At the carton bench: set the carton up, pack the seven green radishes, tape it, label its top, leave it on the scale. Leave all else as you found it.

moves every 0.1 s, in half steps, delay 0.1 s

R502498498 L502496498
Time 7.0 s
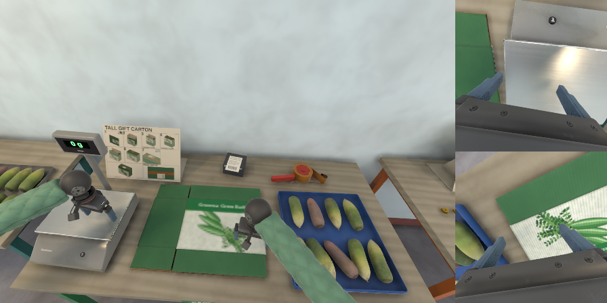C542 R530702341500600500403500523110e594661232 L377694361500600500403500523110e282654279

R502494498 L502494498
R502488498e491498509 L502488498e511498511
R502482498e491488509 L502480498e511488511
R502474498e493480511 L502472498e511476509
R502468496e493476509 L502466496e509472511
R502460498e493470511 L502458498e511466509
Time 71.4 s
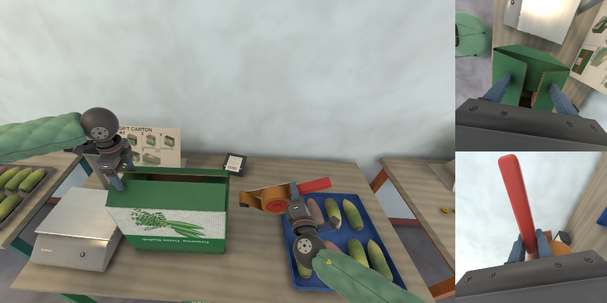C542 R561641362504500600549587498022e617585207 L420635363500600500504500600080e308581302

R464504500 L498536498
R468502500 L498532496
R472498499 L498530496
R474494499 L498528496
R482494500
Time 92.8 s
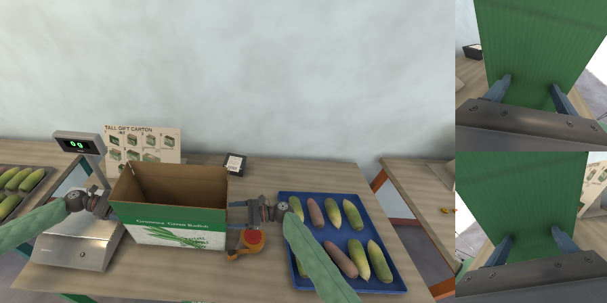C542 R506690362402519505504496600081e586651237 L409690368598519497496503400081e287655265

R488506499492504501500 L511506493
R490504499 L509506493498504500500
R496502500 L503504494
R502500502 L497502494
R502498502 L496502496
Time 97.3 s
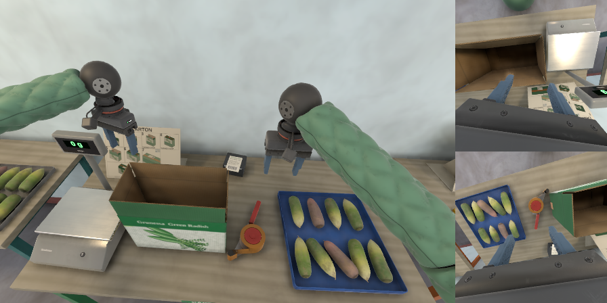C542 R542606350500600500400500506070e602585243 L424606371497600493408500540070e319571307

R498450498e490460515 L498452498e519462506
R498458498e490464515 L498458498e517466506
R498456498e490466515 L498458498e517466506
R498454498e490464515 L498456498e517464506
R498452496e490462515 L498454496e517464506
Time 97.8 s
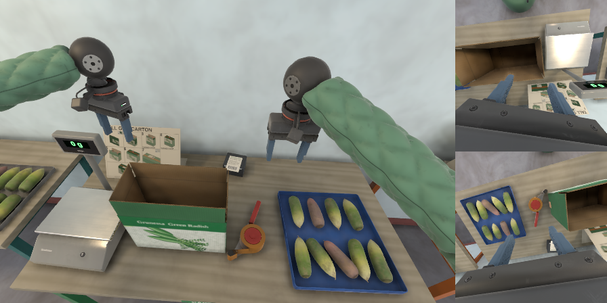C542 R542594350500600500400500506070e602574243 L424594372497600493408500540070e319559307

R498450496e490460515 L496450496e517462506
R498452496e490460515 L496450496e517460506
R498452496e490458515 L498452496e519460506
R496456496e490462515 L498458496e519464506
R496460498e490468517 L498462498e517470508
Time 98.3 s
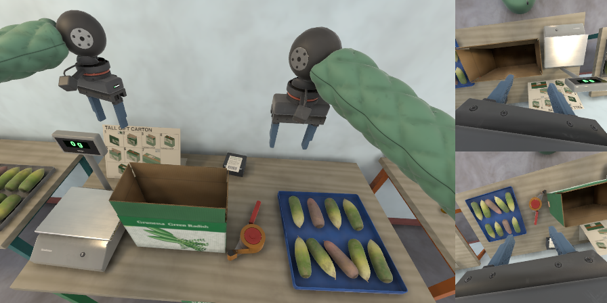C542 R542583350500600500400500506070e602563243 L423583371497600493408500540070e319549307

R498462498e490470515 L498464498e519472508
R498470498e491470513 L498470498e517470508
R498482496e491482513 L498482496
hold
hold
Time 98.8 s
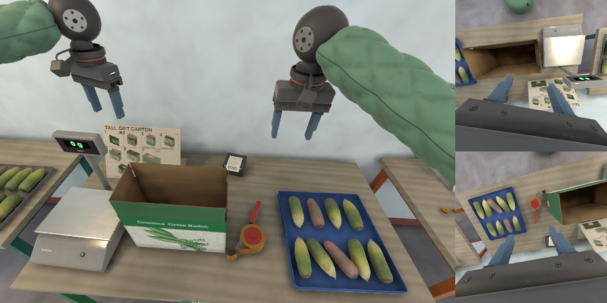C542 R542577350500600500400500506070e602554242 L424577371497600493408500540070e319540307

hold
hold
hold
B501498503
B503491511
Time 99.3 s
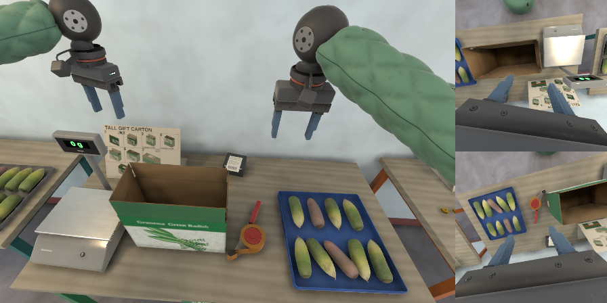C542 R542576350500600500400500506070e602554243 L423577372497600493408500539070e319541307

B507482522
B511473532
B515465540
B518460547
B519458551
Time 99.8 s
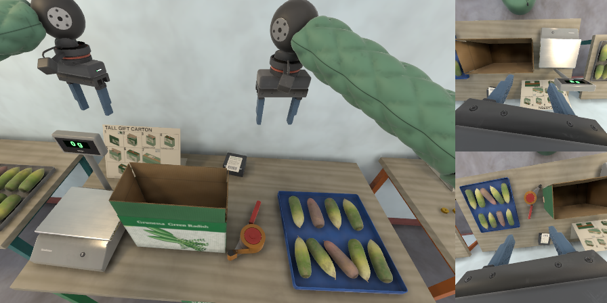C542 R532577370500600500400500493070e605555271 L412577376498600493404500527070e317541298

B519456553
R493492493500500500500 B518458549
B517462546
B514468540
B510475530
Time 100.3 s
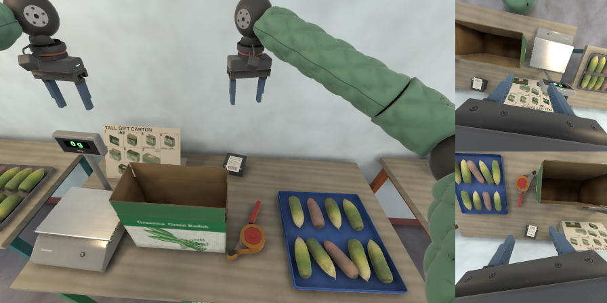C542 R514577395500600500403500475070e604554311 L394577379499600493400500510070e314541285

B507484519
B503493509
hold
hold
hold
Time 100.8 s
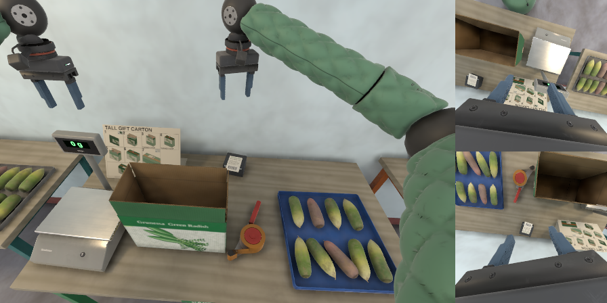C542 R510576398500600500404500472070e603554318 L391576379500600493400500506070e314541282

hold
hold
hold
hold
hold
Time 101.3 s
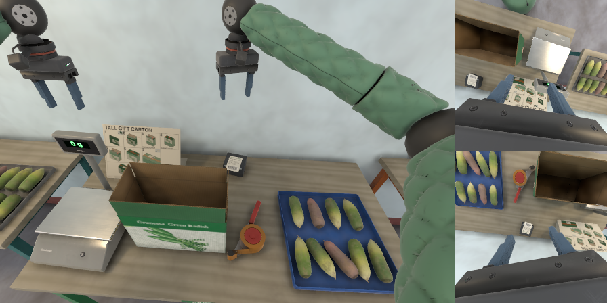C542 R510577399500600500404500472070e603555318 L391577379500600493400500506070e315541283

hold
R497496494
R502508500498500500500
R515534510494500503500e493510505
R533570522491500507500e502510498
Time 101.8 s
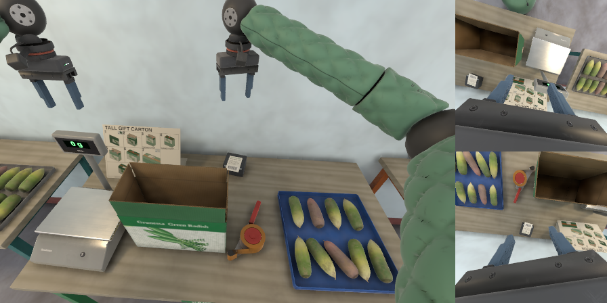C542 R510578399500600499404499472070e603555318 L391576379500600493400500506070e314541282

R556608530487502510500e509518491
R580642533485504512500e513526486
R611676536485508514500e522528477
R642698528487512514500e527524471
R679714516491516511500e529528469 L497498494
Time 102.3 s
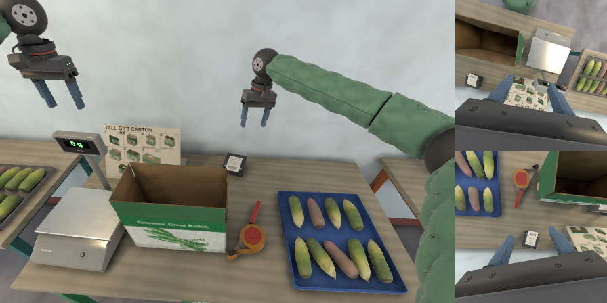C542 R532616409489598486404486477070e610558312 L391577379500600493400500506070e315540283

R712710502497518508500e530524464
R744708482502520504500e532524460
R765688461510520497500e530522464
R777664442513520488500e528520463
R766624431514516484500e522516467
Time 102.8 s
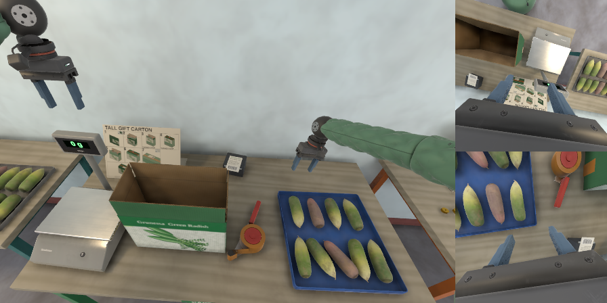C542 R603676403484598490402483495070e625563294 L391576379499600493400500506070e314541282

R751594423514514480500e517514476
R715562427512510481500e510514483
R674538436510506481500e505516491
R625520451506504485500e498516498
R563506475503502492500
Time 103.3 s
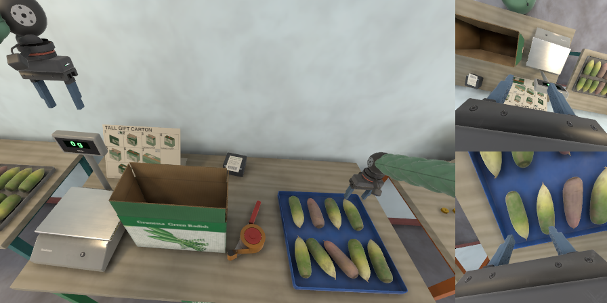C542 R656694385498600499400498503070e632563284 L391577379500600493400500506070e314541282

R523498489
hold
hold
hold
hold
R498494496
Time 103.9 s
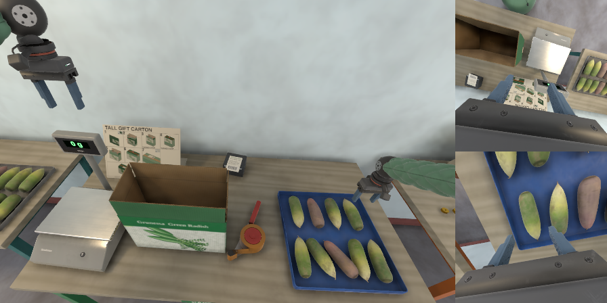C542 R659694384500600500400500503070e632563284 L391577379500600493400500506070e314541282

hold
R496494496
hold
hold
R500494498
R500494498502500500505
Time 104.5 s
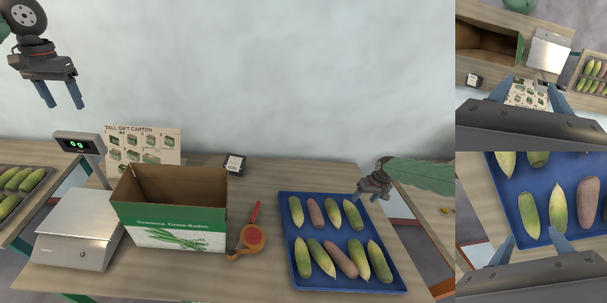C542 R659694384500600500400500503070e632563284 L391577379500600493400500506070e314541282

R500516496
R500548496500498498500
R498574498500498498500
R498584498
R500580496e439582551
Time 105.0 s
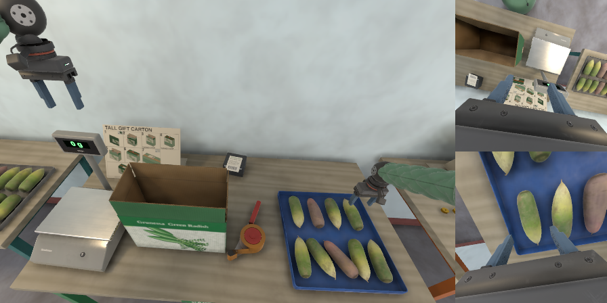C542 R659706385500600500400500502075e626573290 L391577379500600493400500506070e314541282

R500566496e441578545
R498552496
R497540494
R498520496502498500500
R498504496
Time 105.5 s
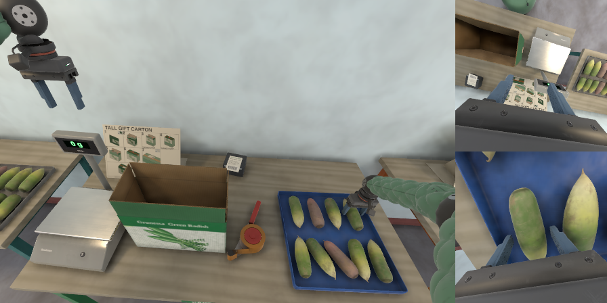C542 R659723384500600500400500502075e619584295 L391577379500600493400500506070e314541282

R500496496500500498500
hold
R498492498500500500497
hold
R498494496500500500497
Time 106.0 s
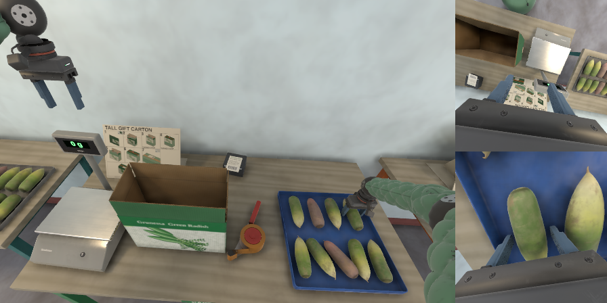C542 R659724385500600500400500502072e618586295 L391577379500600493400500506070e314541282

R498494496500500500497
R498494496500500498497
R498492496502500498497
R498492496502500500497
R500494496500500500497
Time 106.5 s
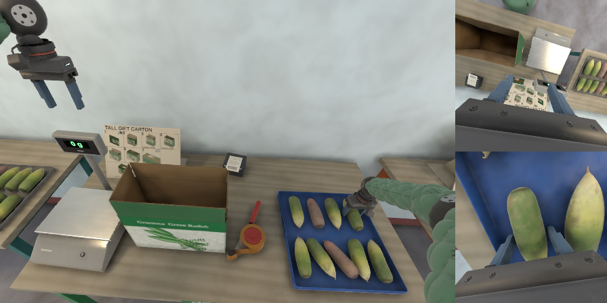C542 R659724385501600501400501502066e618585295 L391577379500600493400500506070e314541282

R498494496500500500497
R498494496500500500497
R500494496500500500497
R498494496500500500497
R498492498500500500497
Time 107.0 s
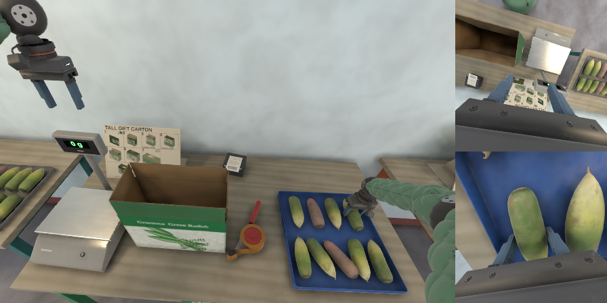C542 R659724384500600500400500502059e618586295 L391577379500600493400500506070e314541282

R498492498500500500497
R498494496500500498497
R498494496500500498497
hold
R498494496500500500497
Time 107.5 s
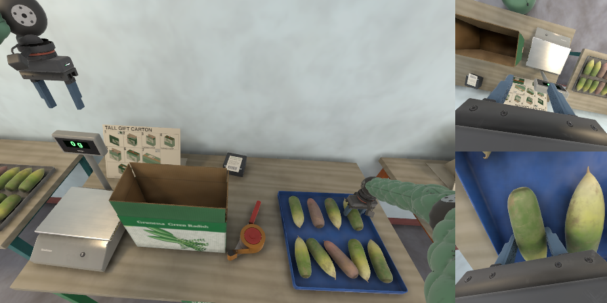C542 R659724384501600500400501502053e618586295 L391577379500600493400500506070e314541282

R498492496
R498472496
R498442496
R490406497502498500500e527438493
R473382495500494500500
R447376492500486500500
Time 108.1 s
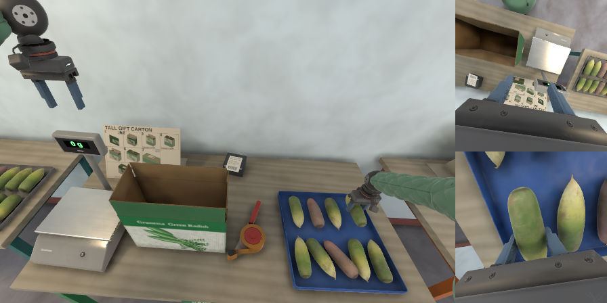C542 R657707384501600500400501499053e628570289 L391577379500600493400500506070e314541282

R416392490498478502500
R394410488498474502500
R384424489498470500500
R380430488498468500500
R382432488498470502500
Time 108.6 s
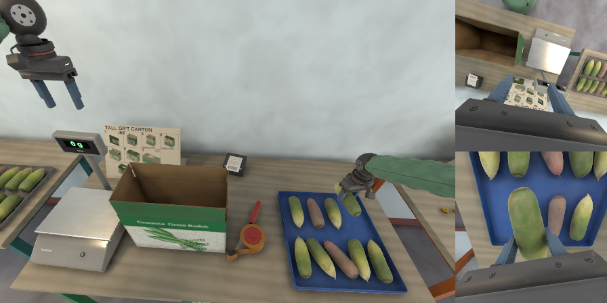C542 R633686382501600500402501478053e636558278 L391577379500600493400500506070e314541282

R378428488498470502500e499484506
R382428486498470502500
R380428486498468502500
R378430486498468502500
R380430488498470502500
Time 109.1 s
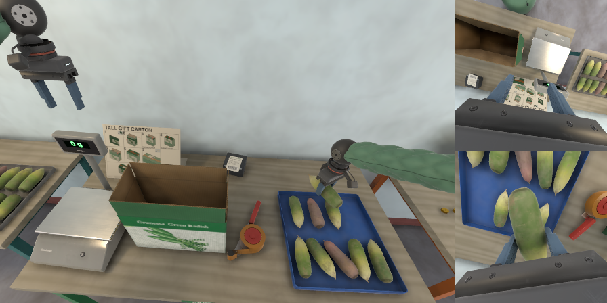C542 R601668379500600499413499451053e639552273 L391577379500600493400500506070e314541282

R382432488498470500500
R380430486498468500500e477494545
R382430488498468502500e473492549
R382430488498470502500
R382430486498470500500
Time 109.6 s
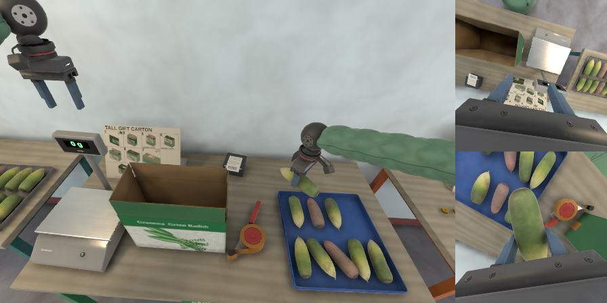C542 R567649376499600498432498426053e636550279 L391577379500600493400500506070e314541282

R380430486498470500500
R380434486498470502500
R380440488498472502500e452492572
R376446486498472502500e445486579
R374452486500474500500e439486582
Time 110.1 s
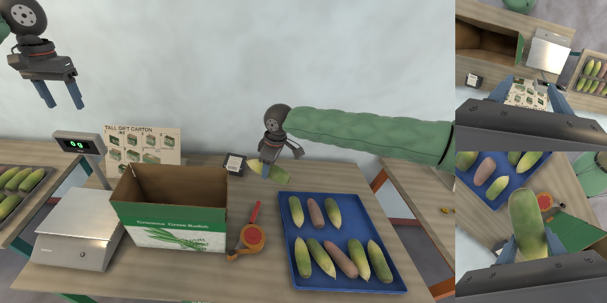C542 R537635374499600497453497412053e630548290 L391576379500600493400500506070e314541282

R369458485500474500500e428494587
R371466485498478500500e425496585
R367474483498480502500e416496588
R367480485500480502500e409498587
R369486485500482500500e403502586
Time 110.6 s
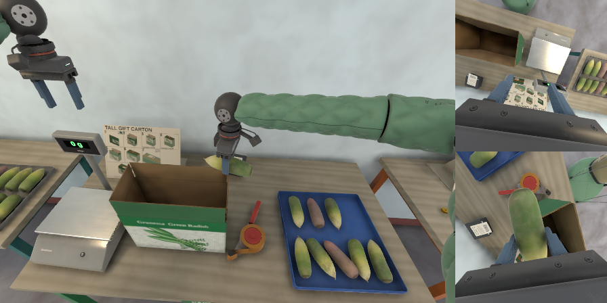C542 R502626371500600496473496404053e613545310 L391577379500600493400500506070e314541283

R367492483500484500500e395504583
R369496485500484500500e390506579
R367506485500484500500e386510574
R371520485500486502500e379518568
R386550487500488502500e386536557
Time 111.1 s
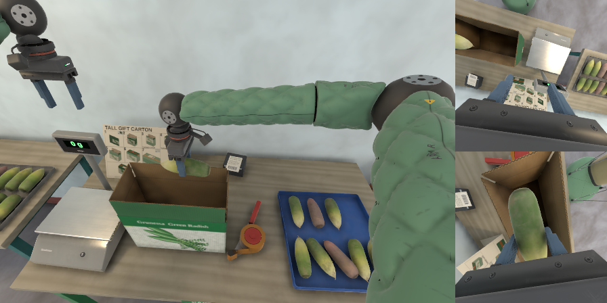C542 R466627367501600496489496401053e587545330 L391577379500600493400500506070e314541283

R413580492500492500500e402550544
R441606493500494500500e417560532
R465624496e438570519
R480628502502500502500e447574512
R485628506504500502500e449576508
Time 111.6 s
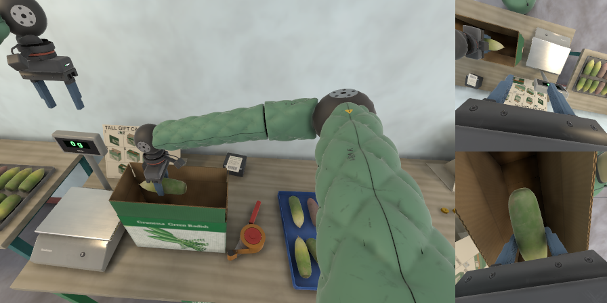C542 R447658367500600495495495400053e563560340 L391577379500600493400500506070e315541283

R481628510508500501500e442578507
R474624515510500499500e434576506
R466622520512500499500e424574505
R461624527516502500500e416574504
R467616526516502500500e421570499
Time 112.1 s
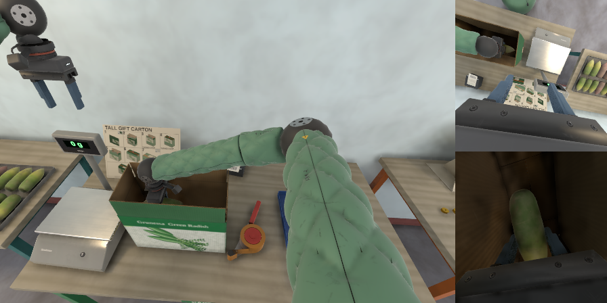C542 R439689371501600503495503400053e551575341 L391577379500600493400500506070e315540283

R476608519514500498500
R487598512
R498588504
R506568501e464550486
R506554499502500500500e466540488
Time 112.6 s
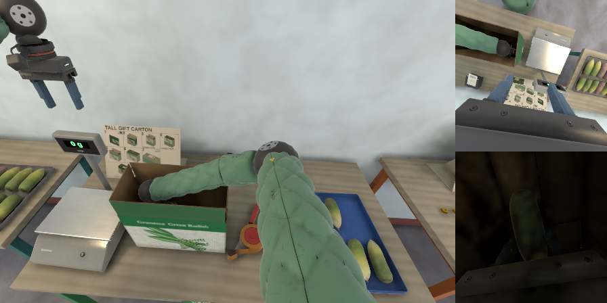C542 R434719375501600510495510401053e535594339 L391577379500600493400500506070e315541283

R504532502e473528491
hold
hold
hold
R500496498
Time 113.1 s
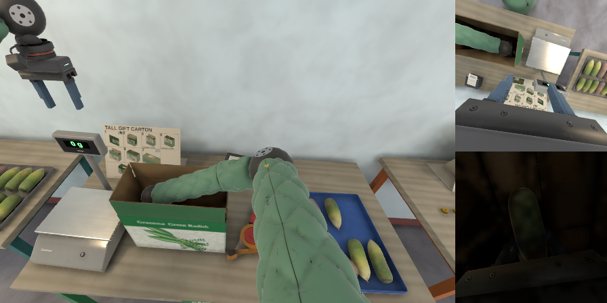C542 R434723375501599510495510401053e534596338 L391577379500600493400500506070e315541283

hold
hold
hold
hold
R500494496
hold
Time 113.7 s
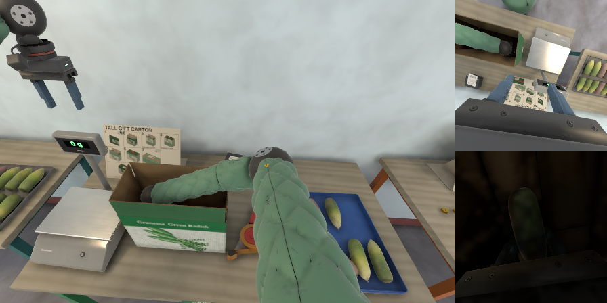C542 R434723375501599510495510401053e534596338 L391577379500600493400500506070e315541283

hold
hold
R502496498500500500511
hold
hold
hold
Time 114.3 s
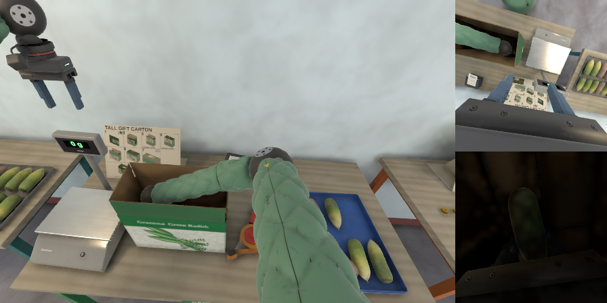C542 R434723375501599510495510401064e534596338 L391577379500600493400500506070e315540283

hold
R502478500
R504450500
R508416497e518462512
R511388491498500500500e528446515
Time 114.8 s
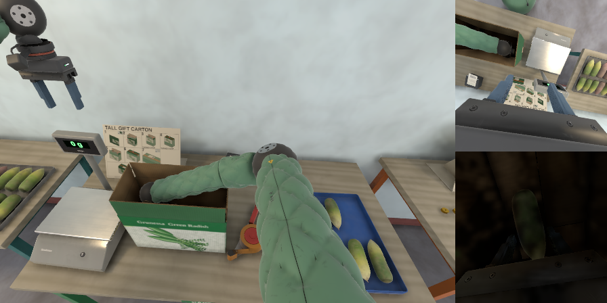C542 R434716375501599510495511401064e536593339 L391577379500600493400500506070e315541283

R520372484492500501500e540438514
R535370474486500502500e553436508
R541372471484500500500
R539374473484500500500
R536370478488500499500e546442499
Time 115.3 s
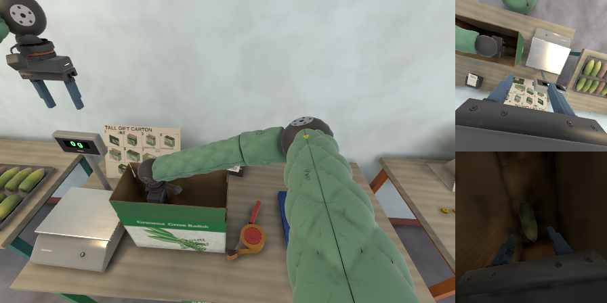C542 R443679369500600500495500400064e555571341 L391577379500600493400500506070e315541283

R530370480490500499500e540444497
R523364487e532440498
R521366492e530442497
R534372496498504500500e533444492
R557378502498508500500
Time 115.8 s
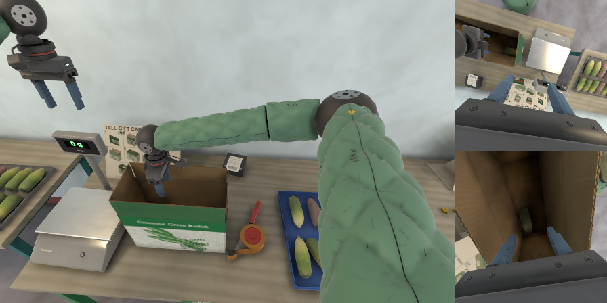C542 R451644367500600496494496400064e570553338 L391577379500600493400500506070e315541283

R584408508498514498500
R609436516500518498500
R625468516500520500500e587490452
R633486519500522500500e585492448
R631496519500524498500e578498447
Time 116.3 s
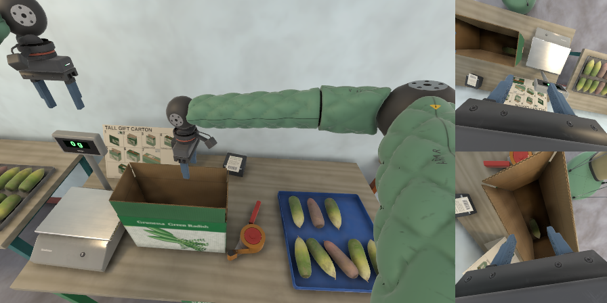C542 R481629371499600496477496403064e595546324 L391576379500600493400500506070e315540283

R627500518500524498500e572506445
R627504520502526498500e568508444
R625516518502528498500e558512447
R627528518502532498500e551514450
R625538520502534498500e545516453
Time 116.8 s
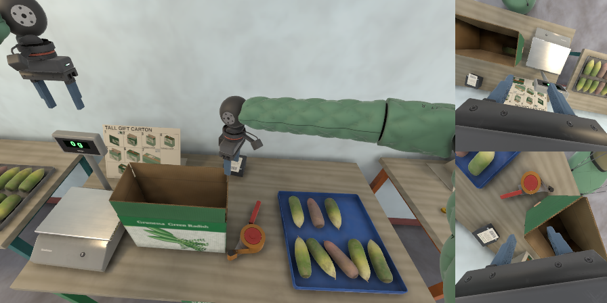C542 R516633376499600497453497412064e617547306 L391576379500600493400500506070e314541282

R621550518502538500500e536516460
R617560517502540500500
R609568516502540498500
R604576514502542498500
R596580513502544498500
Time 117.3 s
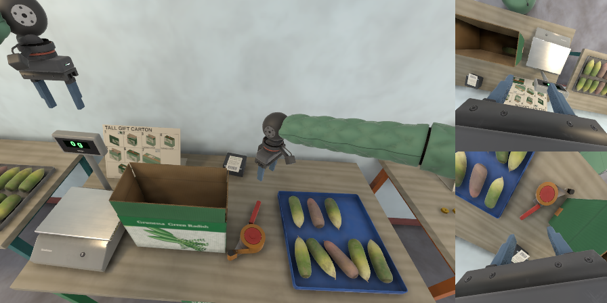C542 R547651382499600498424498435064e627552293 L391576379500600493400500506070e314541283

R594584513502544498500e498522500
R594588515502544498500e494522505
R594586513502544498500e491524509
R594586511502544498500e489526511
R588580512504542500500e486526516
